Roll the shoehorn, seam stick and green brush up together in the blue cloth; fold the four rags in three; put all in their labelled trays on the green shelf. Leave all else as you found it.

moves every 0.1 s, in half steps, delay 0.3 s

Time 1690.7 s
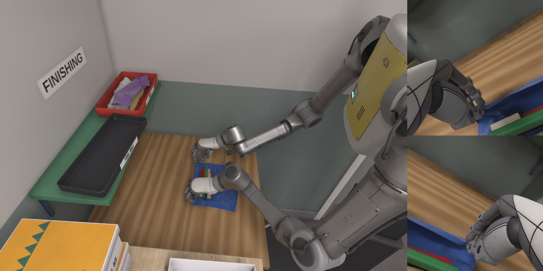C541 R504705442474596494405476519000t518547632i525560634m507560634r488557632e625643459 L500705393476597508597524500000t518454633i526440635m506442635r488446632e581645314

R507488501501502506500t501514494 L508490496499502507500t501483493
R512488501499502507500t501514494e517504495 L511488496501502508500t501483493i497512496
R513488500499502507500t501514494e518504494 L511488496501502508500t501483493
R510490500501502508500t501514494e517504491 L510490497499502507500t501483493
R511492499501504508500t501514494 L511492499499502507500t502482493i498512495m500506498
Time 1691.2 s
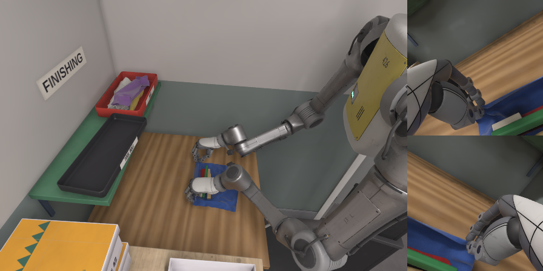C541 R505703442472596494406473519000t518547632i525560634m507560634r488557632e626643458 L501704392474596508596527499000t518454633i526440635m506442635r488446632e582645313

R513494500499504507500t501514494 L511494499499502507500t502482493r500501500
R513494500499502507500t501514494 L512494497499502507500t502482492m500506497
R514496498499500507500t501514494 L512496497499502507500t502482492i497513495
R514496498501500508500t501514494 L515496497502502507500t502482492
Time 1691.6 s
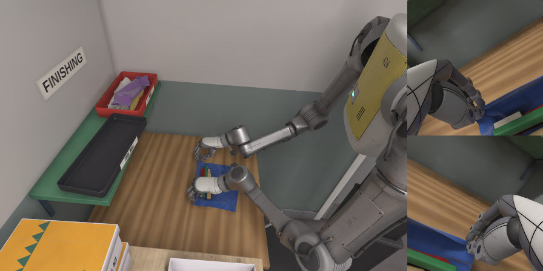C541 R507702442467594494407469521000t518547632i525560634m507560634r488557632e631645456 L502702392469595509595531497000t518454633i525440636m506442635r488446632e584645311

R514498498501500508500t501514494 L515498497502500507500t502482492
R516498500501500508500t501514494 L517498498501500508500t502482492
R516498500501500508500t501514494 L516498500499500507500t502482492
R516498500501502508500t501514494 L517498498499500507500t502482492
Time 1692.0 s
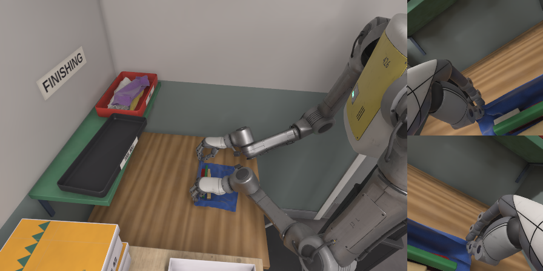C541 R509701442462592495409464521000t518547632i525560634m507560634r488557632e635646453 L505701392464593509593536496000t518454633i525440636m506442635r488447632e586645310

R517500498499500507500t501514494 L517500498501500508500t502482493
R517498498499500507500t501514494 L515500497t502482493
R516500500501500506500t501514494 L514498498501500506500t502482492e499500494
R514500498501500506500t501514494 L514498498501500506500t502482492
